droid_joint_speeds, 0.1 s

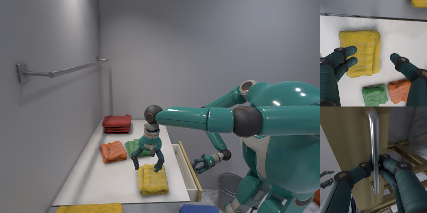R joints 49 43 -123 106 -49 -93 -44, 337 -186 695, 94 16 -31, -31 -1 -95, 0, tips 0 -2 143, 12 1 144, -12 2 145. L joints 96 25 -82 41 -83 77 35, 631 78 906, 7 -6 -100, 100 0 7, 61, tips 0 39 145, 12 -38 146, -12 -38 147. Torso joints 478. Base. Camera 676 698 1356, -13 -95 -29, -99 11 6

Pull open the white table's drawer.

[-0.22, 0.19, 0.16, 0.26, -0.14, 0.13, -0.18, 1.00, 0.000, 0.000, 0.000, 0.000, 0.000, 0.000, 0.000, 0.000, 0.000, 0.03, 0.05, 0.00, 0.07, -0.01, 0.00, 0.04, 0.51, 0.000, 0.000, 0.000, 0.000, 0.000, 0.000, 0.000, 0.000, 0.000, -0.006, 0.000, 0.000, 0.00]
